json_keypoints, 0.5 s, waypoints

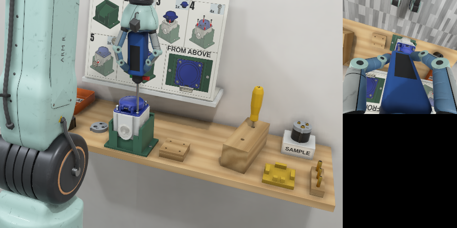R 363 -3 262, -6 0 -100, 26 97 -1, 41, tips 0 -26 145, 28 15 147, -23 15 145. Base. Camera -474 -350 591, 85 26 -46, 32 -95 6
{"arm": {"points": [369.5, -3.4, 382.2, 355.0, -32.7, 262.7, 370.6, 26.3, 262.0], "thumb": [0.0, -26.2, 145.4], "index": [27.8, 15.2, 146.6], "middle": [-23.2, 14.9, 145.4]}, "base": [0.0, 0.0, 0.000]}

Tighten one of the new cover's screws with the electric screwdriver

{"arm": {"points": [370.3, -3.6, 373.4, 357.0, -25.5, 253.9, 368.8, 19.0, 253.3], "thumb": [0.0, -2.0, 134.0], "index": [-7.4, -4.7, 126.6], "middle": [6.7, -4.5, 126.7]}, "base": [-0.1, 0.0, 0.000]}
